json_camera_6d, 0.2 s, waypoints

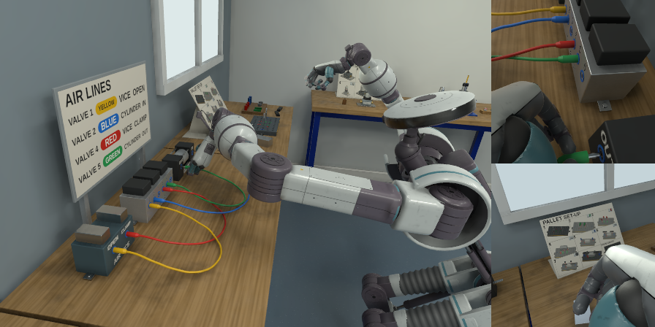R 311 -344 1573, -49 87 -5, -67 -34 65, 8, tips 24 38 133, 26 78 135, 9 55 93. L -226 22 1398, -53 50 68, 11 -76 64, 0, tips 24 -44 133, 27 -71 136, 9 -56 78. Base. Camera 657, 5 -91 -41
{"right": {"position": [0.311, -0.344, 1.573], "rotation": [-0.550, -0.360, -0.754, -0.674, -0.342, 0.655], "gripper": 0.008, "thumb": [0.024, 0.038, 0.133], "index": [0.026, 0.078, 0.135], "middle": [0.009, 0.055, 0.093]}, "left": {"position": [-0.226, 0.022, 1.398], "rotation": [-0.843, -0.416, -0.342, 0.112, -0.757, 0.644], "gripper": 0.000, "thumb": [0.024, -0.044, 0.133], "index": [0.027, -0.071, 0.136], "middle": [0.009, -0.056, 0.078]}, "base": [0.000, 0.000, 0.000]}

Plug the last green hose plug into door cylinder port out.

{"right": {"position": [0.311, -0.344, 1.574], "rotation": [-0.550, -0.360, -0.754, -0.674, -0.342, 0.655], "gripper": 0.008, "thumb": [0.024, 0.038, 0.133], "index": [0.026, 0.078, 0.135], "middle": [0.008, 0.055, 0.093]}, "left": {"position": [-0.230, 0.022, 1.397], "rotation": [-0.845, -0.415, -0.338, 0.110, -0.752, 0.650], "gripper": 0.000, "thumb": [0.026, -0.053, 0.129], "index": [0.029, -0.062, 0.131], "middle": [0.009, -0.056, 0.078]}, "base": [0.000, 0.000, 0.000]}
